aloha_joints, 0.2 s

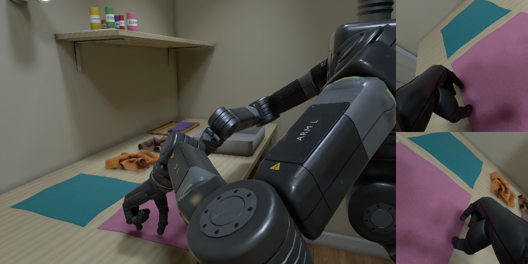R joints 58 25 -80 110 24 -87 82, 441 -27 824, -2 3 -100, 100 -1 -2, 25, tips 15 19 124, 15 74 125, 6 43 74, -10 40 66, -22 40 59. L joints 41 54 -59 119 30 -71 61, 441 214 824, -2 -4 -100, -100 1 2, 25, tips 15 -19 124, 15 -74 126, 6 -44 74, -10 -40 66, -22 -39 60. Torso joints 295. Base. Camera 113 724 1191, 36 -90 -24, -93 -36 -2
[0.716, 0.945, -1.027, 2.084, 0.519, -1.243, 1.070, 0.26, 0.015, -0.019, 0.124, 0.015, -0.074, 0.126, 0.006, -0.044, 0.074, -0.010, -0.040, 0.066, -0.022, -0.039, 0.060, 1.013, 0.438, -1.405, 1.924, 0.416, -1.526, 1.426, 0.26, 0.015, 0.019, 0.124, 0.015, 0.074, 0.125, 0.006, 0.043, 0.074, -0.010, 0.040, 0.066, -0.022, 0.040, 0.059, 0.295, 0.000, 0.000, 0.000]

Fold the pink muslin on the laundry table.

[0.696, 0.938, -1.034, 2.065, 0.494, -1.219, 1.073, 0.26, 0.015, -0.019, 0.124, 0.015, -0.074, 0.126, 0.006, -0.044, 0.074, -0.010, -0.040, 0.066, -0.021, -0.040, 0.059, 0.996, 0.438, -1.417, 1.907, 0.395, -1.503, 1.430, 0.26, 0.015, 0.020, 0.124, 0.015, 0.074, 0.125, 0.006, 0.043, 0.074, -0.010, 0.040, 0.066, -0.021, 0.040, 0.059, 0.295, 0.000, 0.000, 0.000]
